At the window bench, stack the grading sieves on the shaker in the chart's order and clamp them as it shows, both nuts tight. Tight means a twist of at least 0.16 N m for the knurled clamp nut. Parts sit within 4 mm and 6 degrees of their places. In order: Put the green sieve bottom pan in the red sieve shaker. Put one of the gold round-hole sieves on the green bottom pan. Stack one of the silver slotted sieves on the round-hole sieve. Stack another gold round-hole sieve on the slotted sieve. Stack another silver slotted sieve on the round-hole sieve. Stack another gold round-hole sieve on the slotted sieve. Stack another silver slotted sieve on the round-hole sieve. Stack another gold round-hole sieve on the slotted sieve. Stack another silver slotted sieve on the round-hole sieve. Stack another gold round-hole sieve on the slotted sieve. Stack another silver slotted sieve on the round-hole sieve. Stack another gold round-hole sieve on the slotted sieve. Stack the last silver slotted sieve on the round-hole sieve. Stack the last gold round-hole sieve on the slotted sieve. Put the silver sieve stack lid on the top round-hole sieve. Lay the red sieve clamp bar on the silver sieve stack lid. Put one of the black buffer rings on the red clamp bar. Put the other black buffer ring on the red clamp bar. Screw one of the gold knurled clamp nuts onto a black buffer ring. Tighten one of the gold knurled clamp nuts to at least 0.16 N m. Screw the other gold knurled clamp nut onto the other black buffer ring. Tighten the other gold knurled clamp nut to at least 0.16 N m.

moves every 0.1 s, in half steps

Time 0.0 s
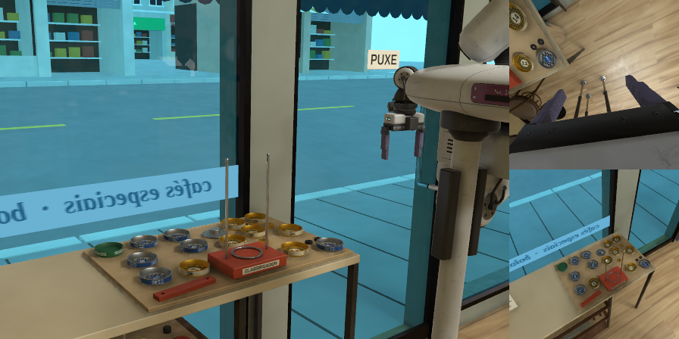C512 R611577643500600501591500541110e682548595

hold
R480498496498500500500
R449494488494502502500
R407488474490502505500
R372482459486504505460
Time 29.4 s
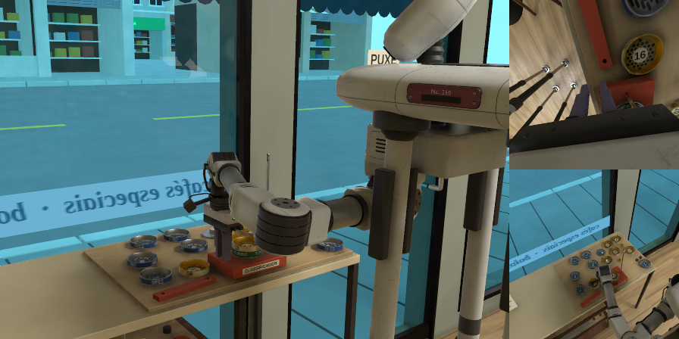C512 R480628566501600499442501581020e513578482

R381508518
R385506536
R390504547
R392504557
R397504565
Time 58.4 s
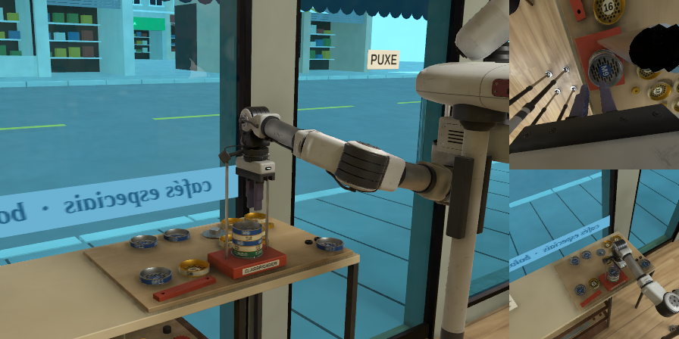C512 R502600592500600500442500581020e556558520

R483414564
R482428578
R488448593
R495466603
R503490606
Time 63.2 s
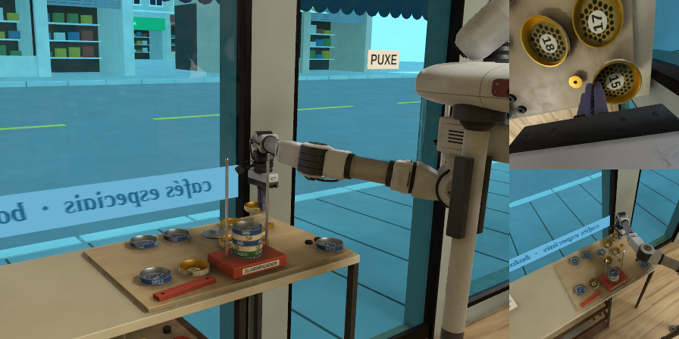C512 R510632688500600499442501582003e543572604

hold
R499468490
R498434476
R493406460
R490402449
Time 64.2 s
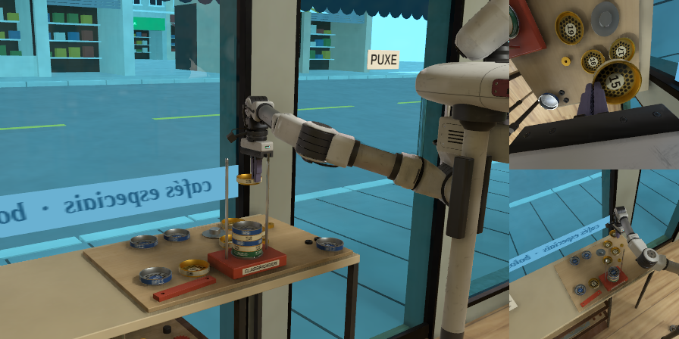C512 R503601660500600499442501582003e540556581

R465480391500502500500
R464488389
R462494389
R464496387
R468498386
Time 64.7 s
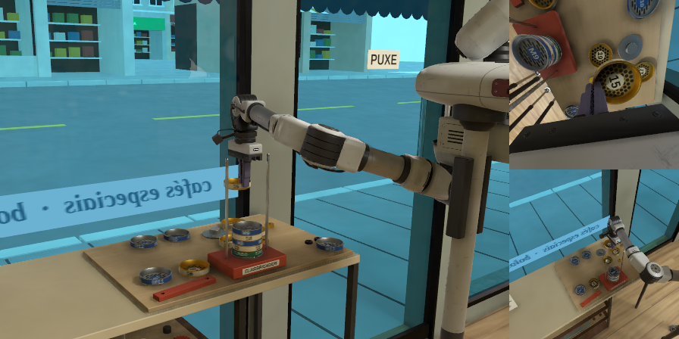C512 R494598632500600500443500582003e541554558

R482500385500502500500
R498500386
R527500391
R548504398498498498500
R550514399498496498500
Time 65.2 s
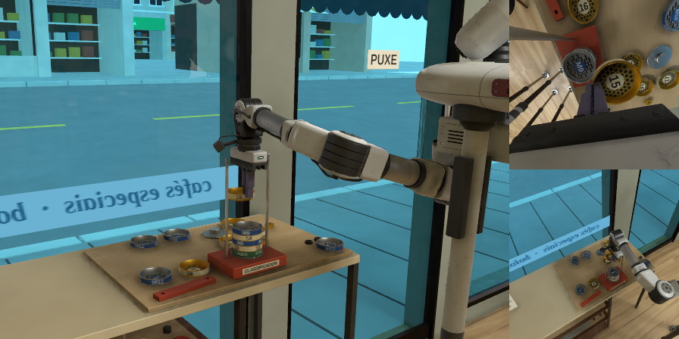C512 R499599604500600499443501582003e549555533

R538526400
R521536420
R507540445
R502532474
R499520490
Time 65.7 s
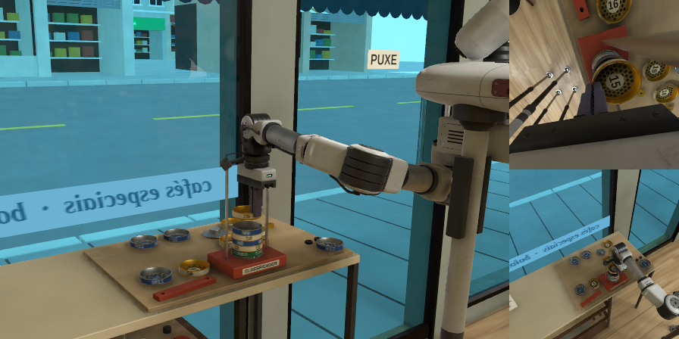C512 R503607589501600499442501582003e557559518

R500510500
hold
hold
R500500500
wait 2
R500512500
R502522500
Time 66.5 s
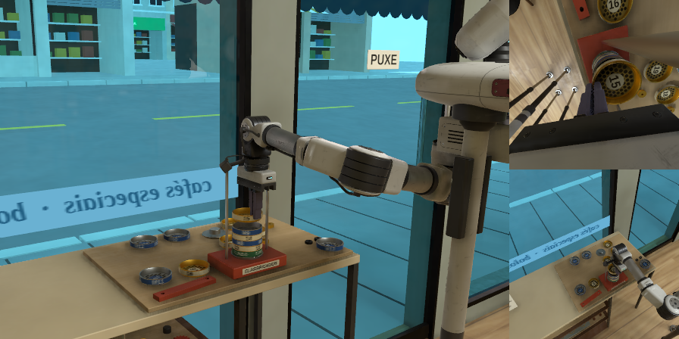C512 R503609589500600499442501582003e557560517

R502526500
R500520500
R500514498
R500510500500500500517
hold
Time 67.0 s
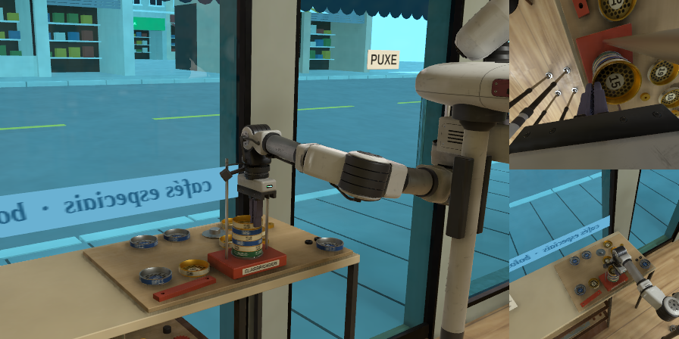C512 R503614588501600499442501582003e557562517

hold
R500500500
hold
hold
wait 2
R500484500
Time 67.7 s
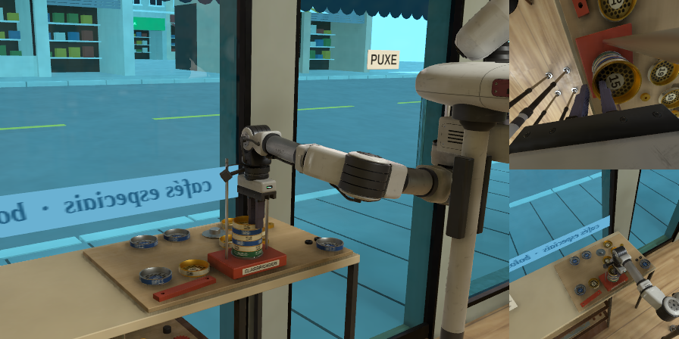C512 R503614588501600499442501582020e557562517

R502470500
R514468495
R531476489
R557484485
R579490485
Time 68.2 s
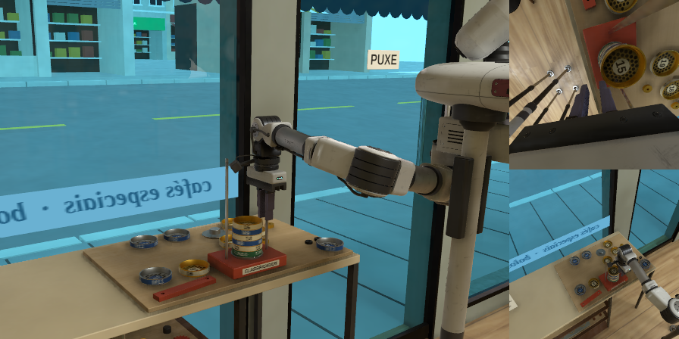C512 R511608586500600499442501582020e560559514

R589490488
R590488494
R580488497500500500500
R564492499
R538496499
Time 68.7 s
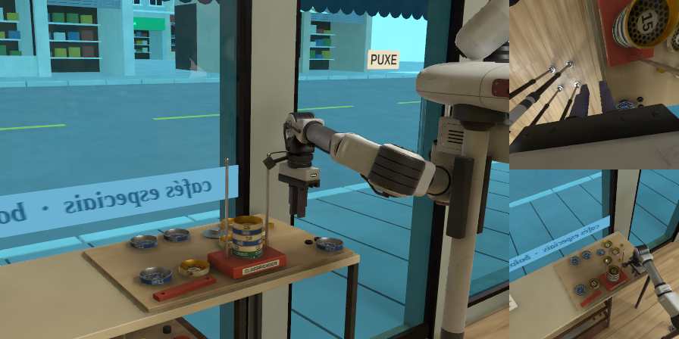C512 R531605585499600499442501582020e569557505

hold
hold
hold
hold
hold
B500502500
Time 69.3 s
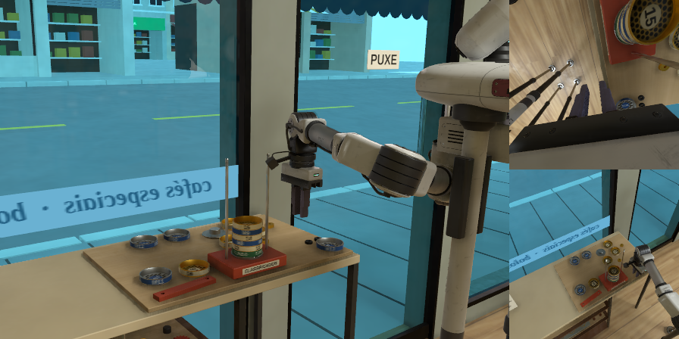C512 R532605585500600499442501582020e570557505

B501505500
B502509500
B502513500
B503517500
B503521500
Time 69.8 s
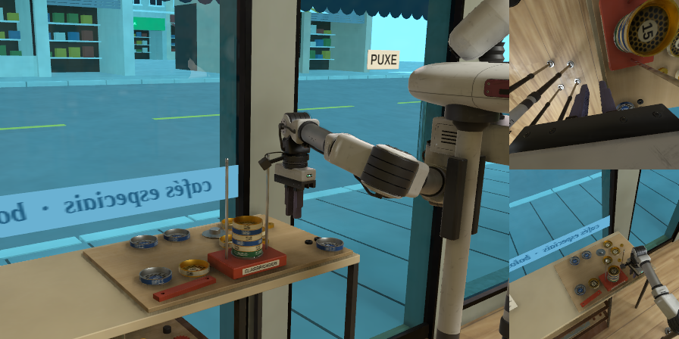C512 R526605583500600499442501582020e565557502

B504524500
B504527500
B505530500
B506533500
B506536500
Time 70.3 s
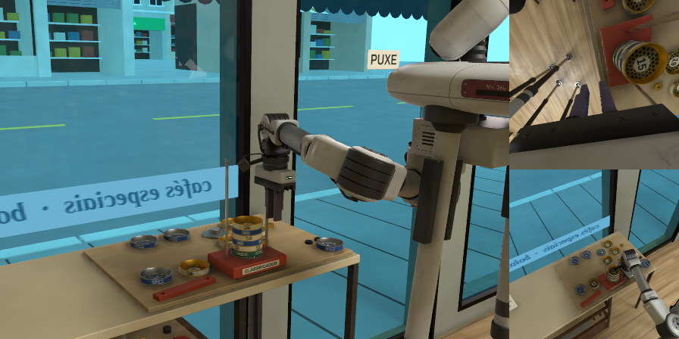C512 R513605576500600499442501582020e552557496

B506538500
B507541500
B507543500
B507544500
B507545500
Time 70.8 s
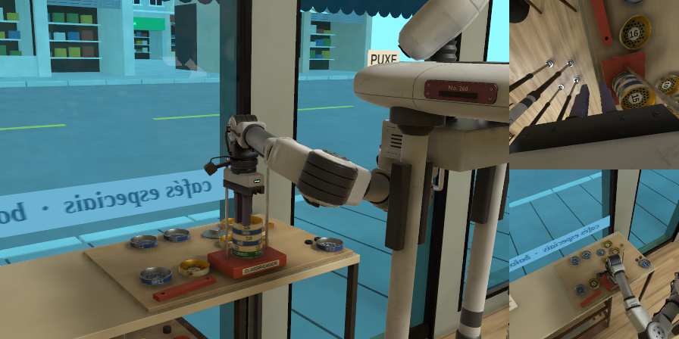C512 R493605566500600499442501582020e533557487

B508546500
B508547500
B508548500
B508548500
B508548500
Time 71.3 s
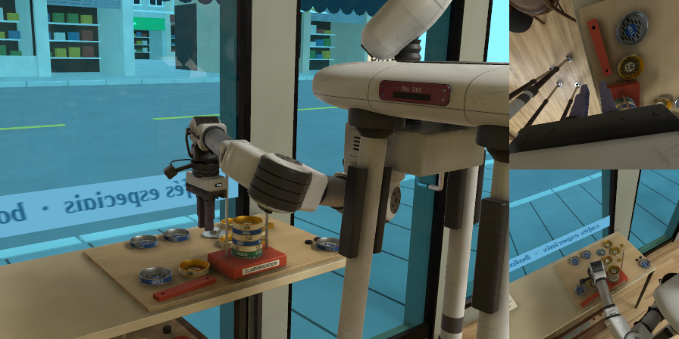C512 R471605556500600499442501582020e511557476

B508547500
B508546500
B508545500
B507543499
B507542499
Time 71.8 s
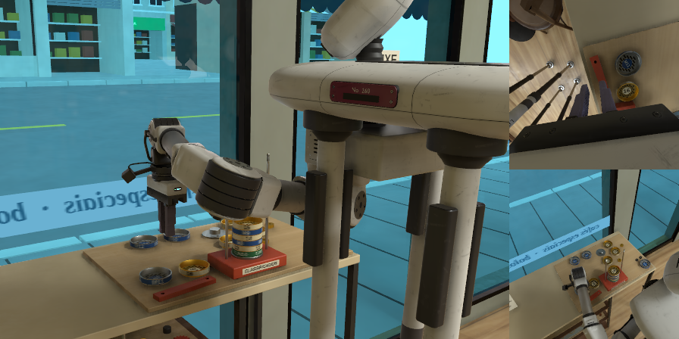C512 R450605546500600499442501582020e490557466

B506540500
B506538500
B506535500
B506532500
B505529500
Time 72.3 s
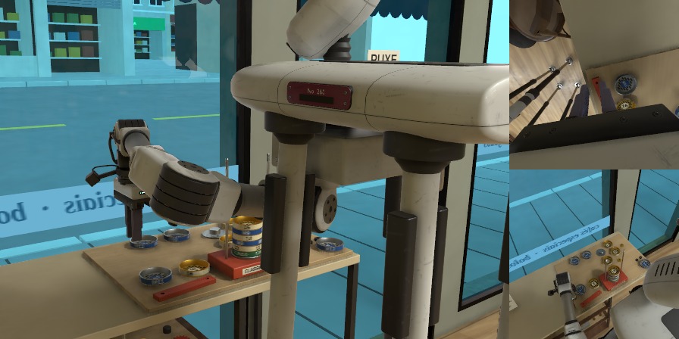C512 R433605538500600499442501582020e473557458

B504526500
B503522500
B503519500
B503515500
B502512500
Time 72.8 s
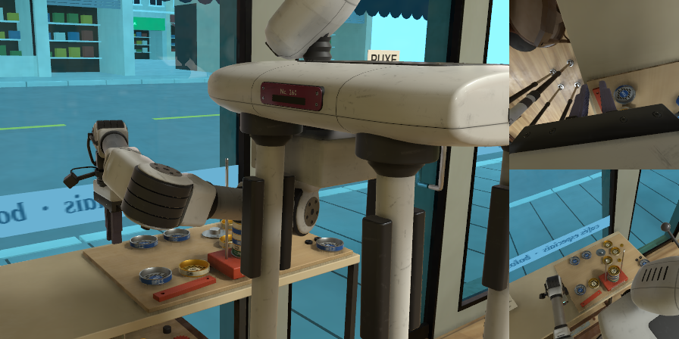C512 R424605533500600499442501582020e463557453

B501507500
B500504500
hold
hold
R507496530
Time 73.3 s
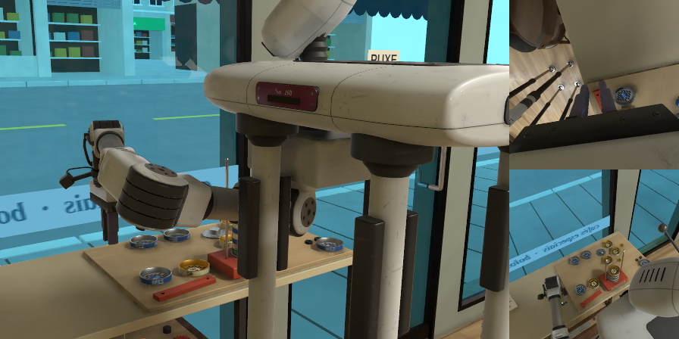C512 R423605533500600499442501582020e461557452

R515498563
R522502590
R525510602
R525514608
R527518608
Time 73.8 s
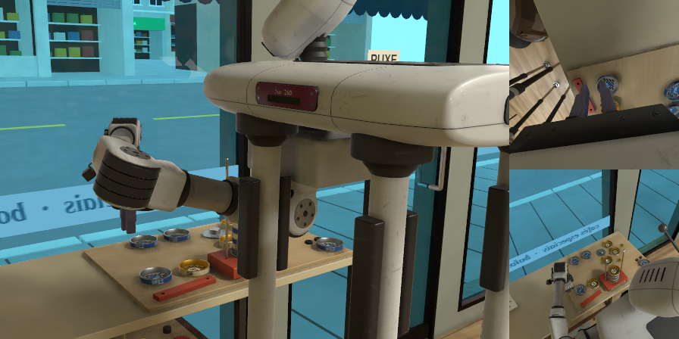C512 R428607557500600498442501582020e448553467

R525524606
R525528604
R525530604502500500500
R525532604
R525532604
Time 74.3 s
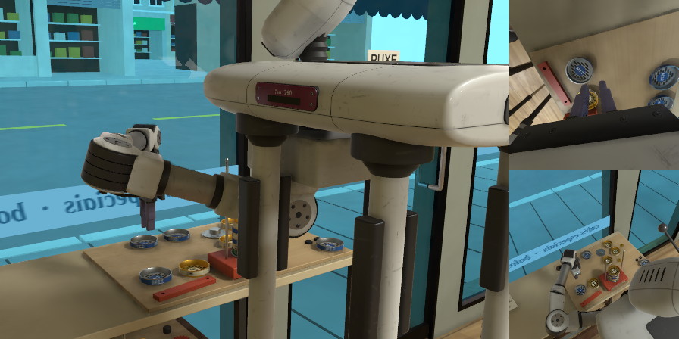C512 R435614584500600498442501582020e436553491

R525532604
R525530606
R525530606
R525530604
R527530604502500500500
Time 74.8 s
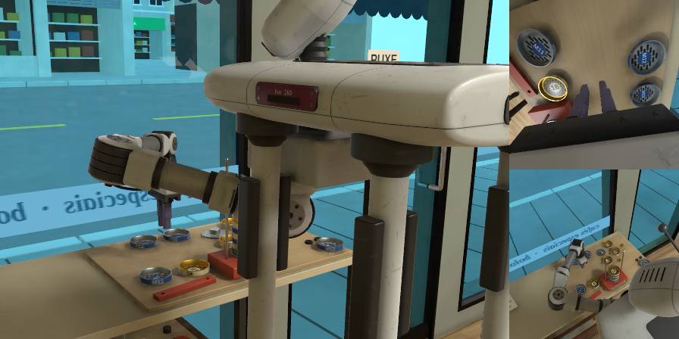C512 R441622610500600498442502582020e430556519

R525528606
R525524606
R525524604
R524524598
R517530577
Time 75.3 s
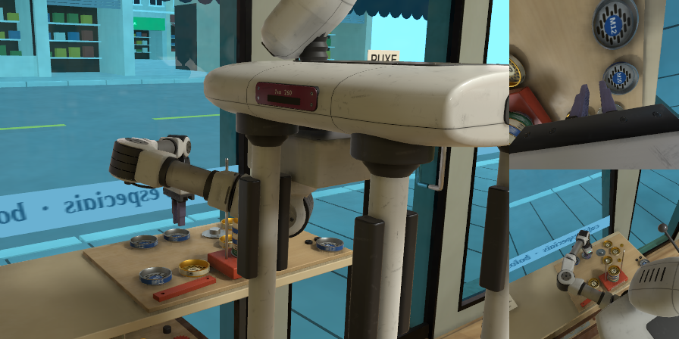C512 R447629637500600499442501582020e433562546

R510534549
R504524522
R501510508
hold
hold
hold
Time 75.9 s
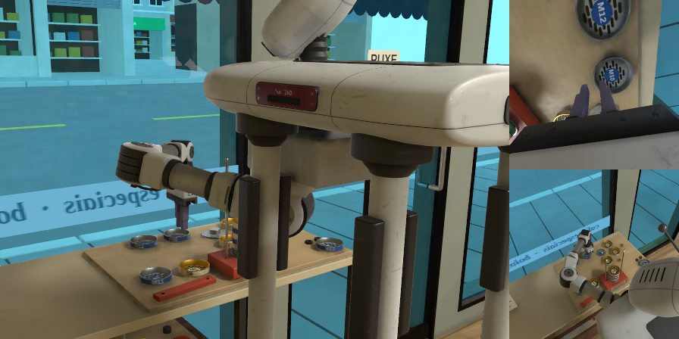C512 R448633641500600499442501582020e435565553

R500520502
R500540504
R500546504
R500536502
R500520500
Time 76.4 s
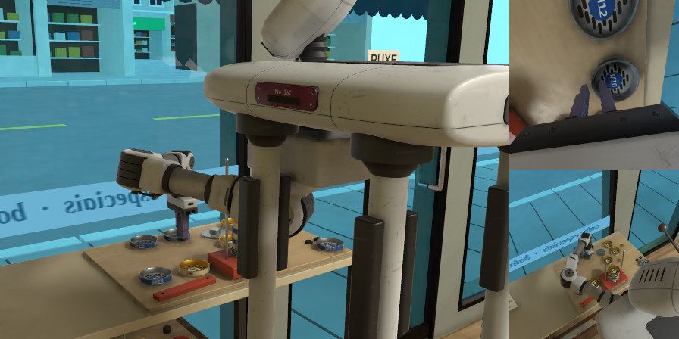C512 R448641642500600499442501582020e435569554

R500508500
hold
R500500500500500500480
hold
hold
hold
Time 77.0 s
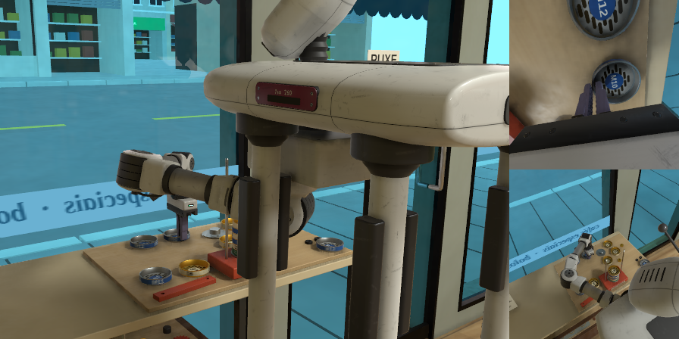C512 R448642642500600499442501582004e435569554

hold
hold
R500498500
R500488500
R500474500
R500454500
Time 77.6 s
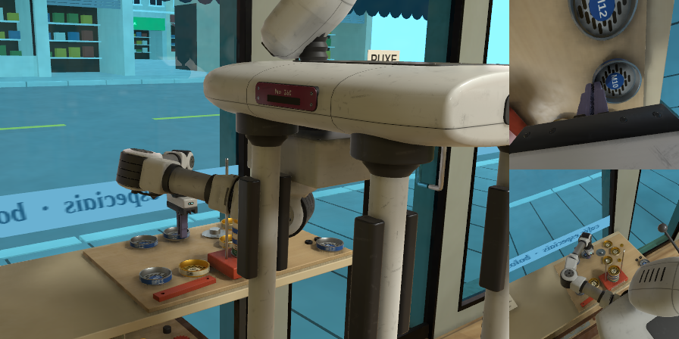C512 R448640642500600499442501582004e435568554

R500444500
R500458500
hold
hold
hold
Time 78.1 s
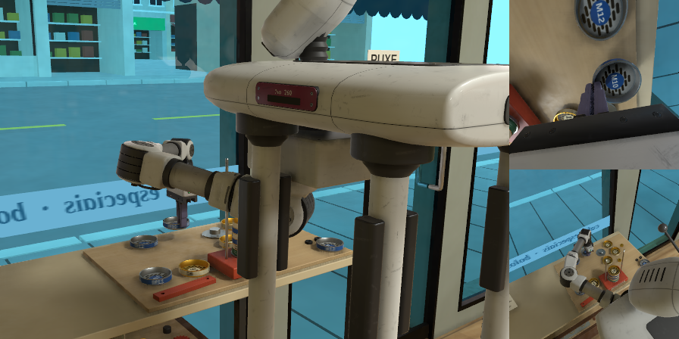C512 R448632642500600499442501582004e435564553

R523484484
R545466466
R564448452
R572442448
R575440443
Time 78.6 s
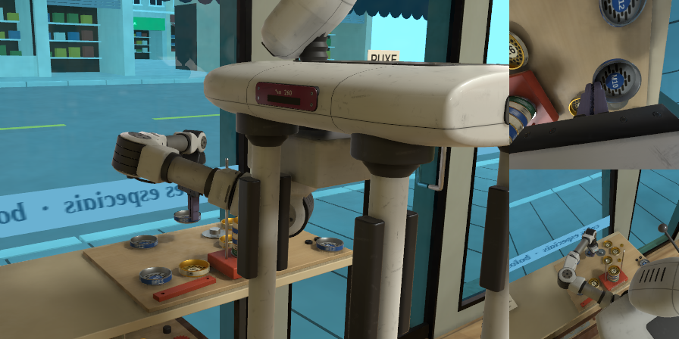C512 R459623634500600500442500582004e435558547

R577440441
R579440443
R579440443e502476480
R579440443e499492486
R577440443e501488488
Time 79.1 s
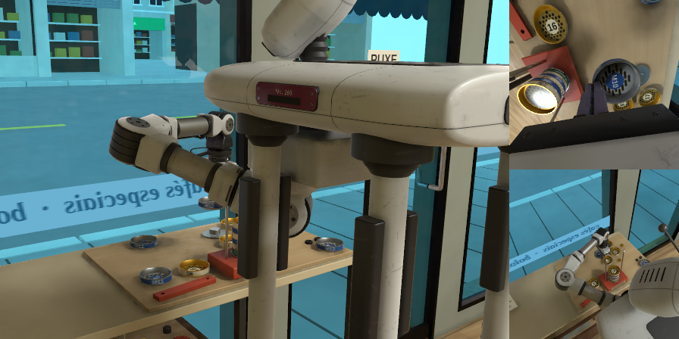C512 R479608619500600500442500582004e435550541

R578440445e507476493
R577440443e504492504
R573450440e500500502
R565468432
R549496420
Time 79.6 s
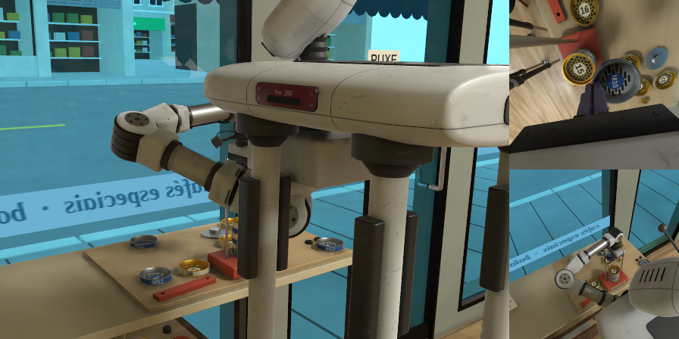C512 R498595604500600500442500582004e436547539

R535520413
R518538426
R508542449
R504532476
R501518492
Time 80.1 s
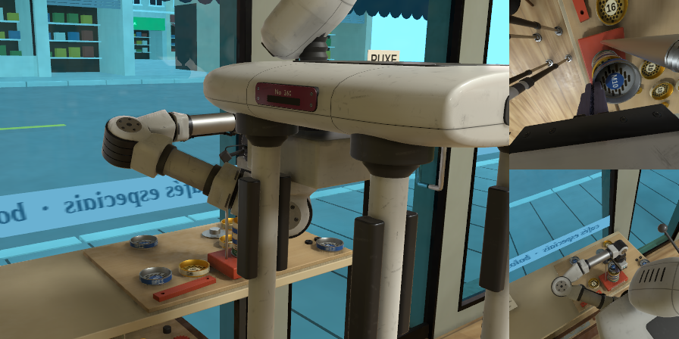C512 R503602589500600499442501582004e434549531

R500510498
hold
R500502500
hold
hold
R502510502
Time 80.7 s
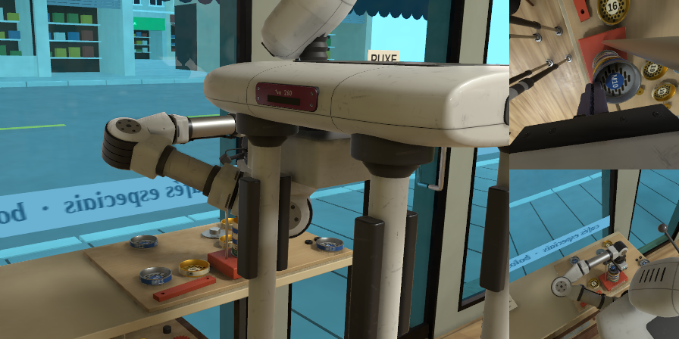C512 R503604589500600499442501582004e433550531

R502522502
R502524500
R500518500
R500514500
R500512500500498500516
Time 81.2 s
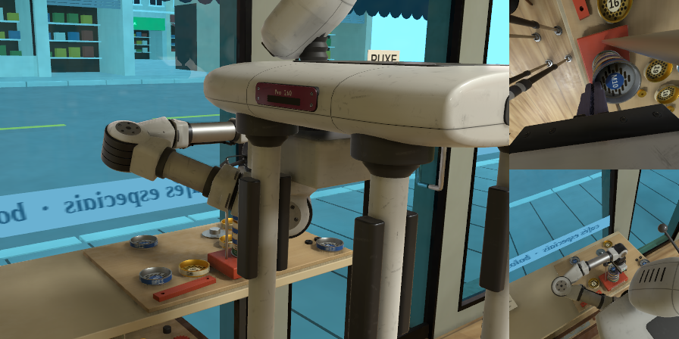C512 R503609589500600499442501582004e433551532

hold
hold
hold
hold
hold
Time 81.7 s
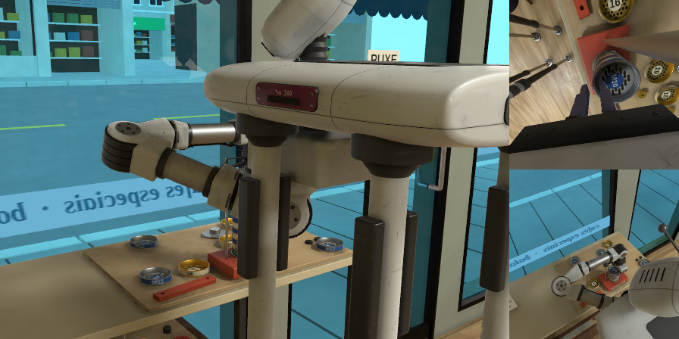C512 R503610589500600499441501581020e433552532

hold
hold
R500484500
R500466500
R500436500502502500500
R500416496500504500500
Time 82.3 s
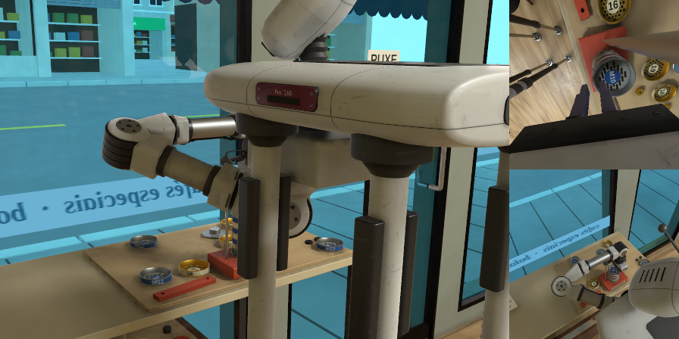C512 R503603589500600500442501581020e434549531

R495406488500508500500
R486410481500512500500
R461432463500518500500
R433458449498520500500
R409486443498518500500e487530389
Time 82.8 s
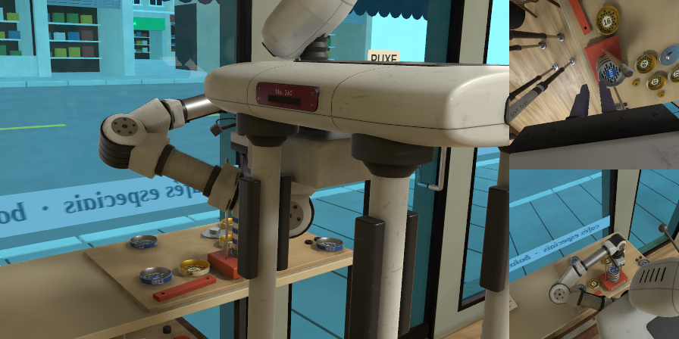C512 R496584582500600500452500588020e433549521

R399506450498518502500e503510365
R400536462498522502500e513506370
R408562480500526500500e514516400
R423586494500528500500e506530433
R438600503500528502500e495550464
